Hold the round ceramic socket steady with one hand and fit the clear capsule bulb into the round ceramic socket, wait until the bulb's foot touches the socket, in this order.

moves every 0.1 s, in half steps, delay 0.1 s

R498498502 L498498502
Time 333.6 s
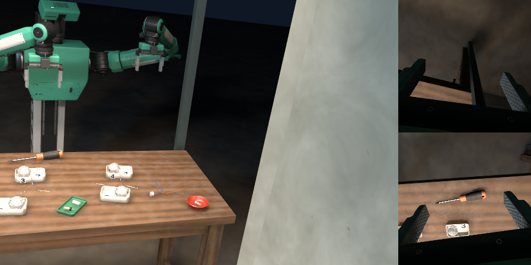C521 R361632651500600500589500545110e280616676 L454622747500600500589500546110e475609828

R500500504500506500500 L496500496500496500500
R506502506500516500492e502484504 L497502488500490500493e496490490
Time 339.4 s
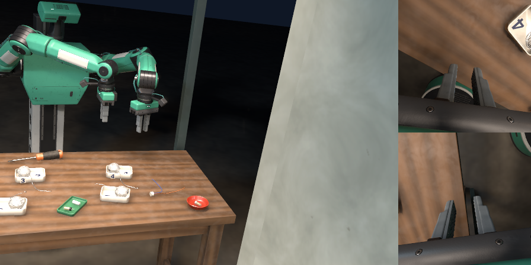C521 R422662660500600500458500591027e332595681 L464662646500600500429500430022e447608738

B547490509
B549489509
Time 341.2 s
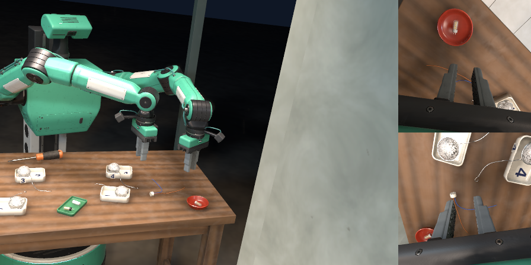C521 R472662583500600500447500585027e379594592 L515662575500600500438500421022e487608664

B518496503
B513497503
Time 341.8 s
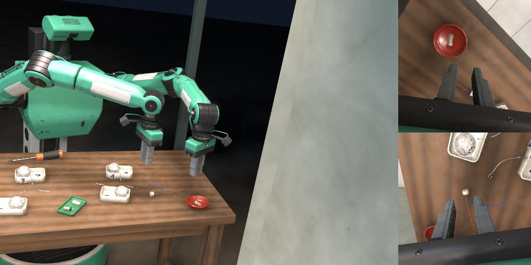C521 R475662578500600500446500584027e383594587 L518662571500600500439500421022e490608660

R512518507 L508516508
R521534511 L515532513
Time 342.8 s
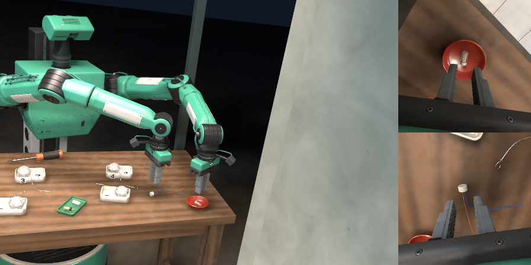C521 R485683583500600500446500584027e393608589 L526682576500600500438500421022e496616664

hold
R496498502 L496496502
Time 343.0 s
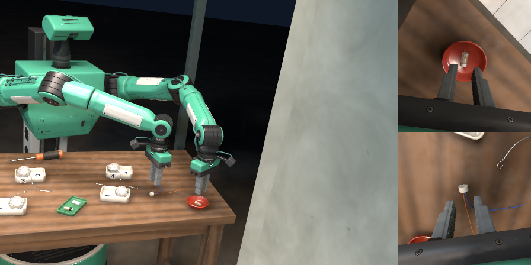C521 R485684583500600500446500584027e393609589 L526682576500600500438500421022e496616664

hold
hold
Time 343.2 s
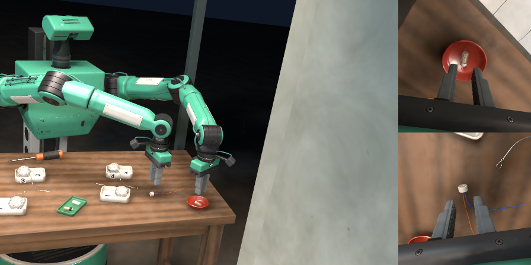C521 R485684583500600500446500584027e393609589 L526682576500600500438500421022e496616664

R498504500500502500500 L498504500
R496512500 L500512500500502500500
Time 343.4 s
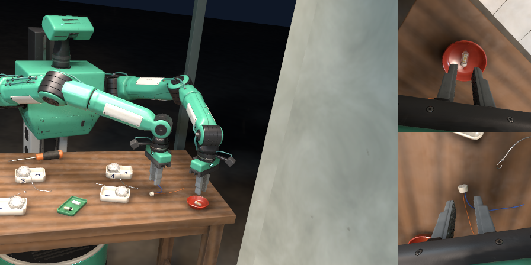C521 R485684583500600500447500585027e393610589 L526683576500600500438500421022e496616664

R494522498 L500522498
R494530498 L500528498500502500500
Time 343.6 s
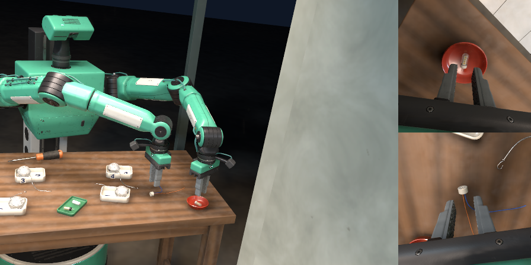C521 R485686583500600500447500585027e393610589 L526684576500600500438500422022e496617664

R496530498 L498528500
R496528500 L498526500
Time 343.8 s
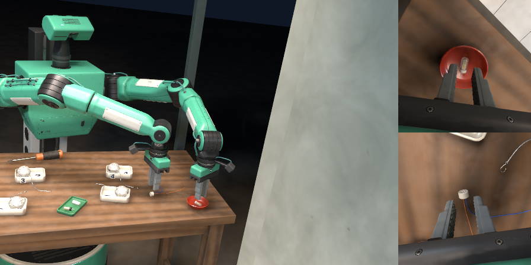C521 R484690583500600500447500585027e393612588 L527688575500600500437500422022e497619663

R496524502 L498522502
R496520500 L496520502
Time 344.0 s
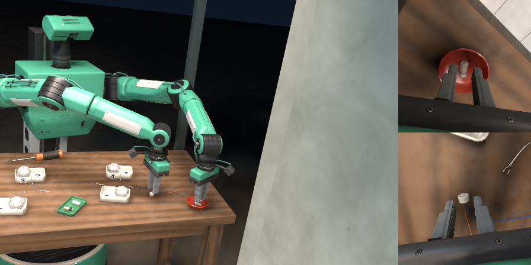C521 R484694583500600500447500585027e394614587 L527692575500600500437500422022e497621663

R498516500 L496516502
R498512500 L498512502
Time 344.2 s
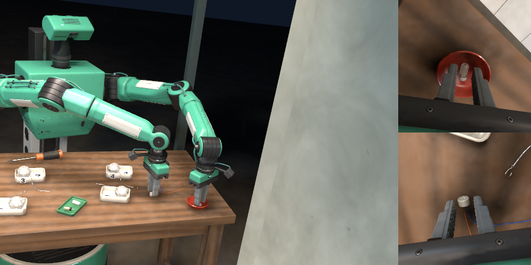C521 R484696583500600500447500585027e394615587 L526694575500600500437500422022e497622663

R496508500 L498506502
R496504500 L498502500
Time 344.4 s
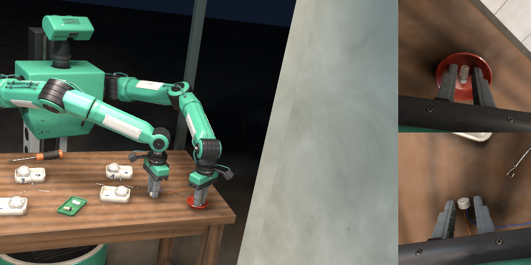C521 R484697583500600500447500585027e394616587 L527695575500600500437500422022e497623663

L496500500
R498498502
